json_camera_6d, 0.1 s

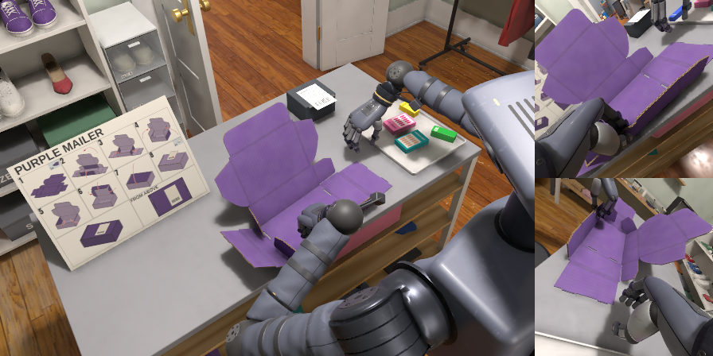R 282 -96 1341, 9 68 73, -91 35 -22, 37, tips 15 21 124, 21 72 125, 4 72 125, -12 73 121, -28 75 109. L 135 141 1145, 8 68 73, 48 61 -62, 0, tips 16 -39 124, 22 -53 126, 4 -50 124, -13 -46 121, -27 -49 109. Base. Camera 988, -8 -68 -73
{"right": {"position": [0.282, -0.096, 1.341], "rotation": [0.407, 0.640, -0.652, -0.909, 0.354, -0.221], "gripper": 0.037, "thumb": [0.015, 0.021, 0.124], "index": [0.021, 0.072, 0.125], "middle": [0.004, 0.072, 0.125], "ring": [-0.012, 0.073, 0.121], "little": [-0.028, 0.075, 0.109]}, "left": {"position": [0.135, 0.141, 1.145], "rotation": [0.872, -0.404, 0.276, 0.482, 0.614, -0.625], "gripper": 0.000, "thumb": [0.016, -0.039, 0.124], "index": [0.022, -0.053, 0.126], "middle": [0.004, -0.050, 0.124], "ring": [-0.013, -0.046, 0.121], "little": [-0.027, -0.049, 0.109]}, "base": [0.000, 0.000, 0.000]}

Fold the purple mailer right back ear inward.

{"right": {"position": [0.282, -0.096, 1.342], "rotation": [0.407, 0.640, -0.652, -0.909, 0.354, -0.221], "gripper": 0.039, "thumb": [0.015, 0.015, 0.124], "index": [0.021, 0.079, 0.125], "middle": [0.004, 0.069, 0.126], "ring": [-0.013, 0.069, 0.122], "little": [-0.028, 0.070, 0.109]}, "left": {"position": [0.135, 0.142, 1.145], "rotation": [0.872, -0.403, 0.277, 0.482, 0.611, -0.627], "gripper": 0.000, "thumb": [0.019, -0.070, 0.107], "index": [0.019, -0.030, 0.115], "middle": [0.005, -0.042, 0.120], "ring": [-0.012, -0.043, 0.119], "little": [-0.028, -0.049, 0.110]}, "base": [0.000, 0.000, 0.000]}
